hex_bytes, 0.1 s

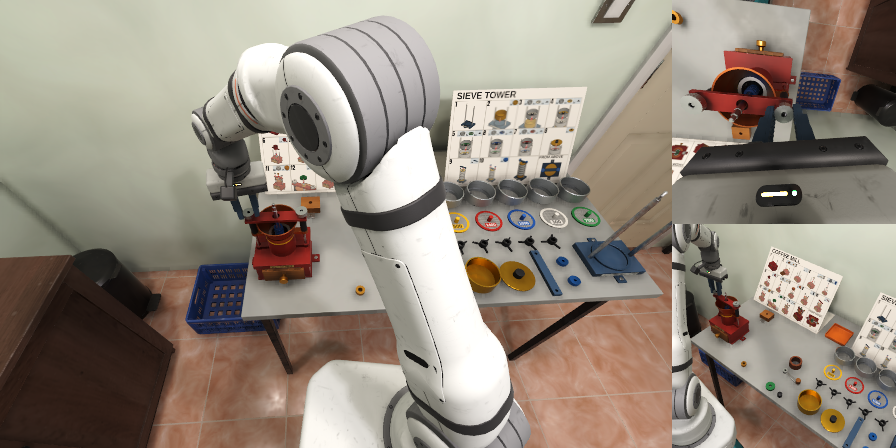R -200 523 461, 0 100 0, -97 0 -25, 24. Base. Camera 731, 0 78 63, 100 0 0

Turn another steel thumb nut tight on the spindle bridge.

8008008007FF802AC4DC1800800800
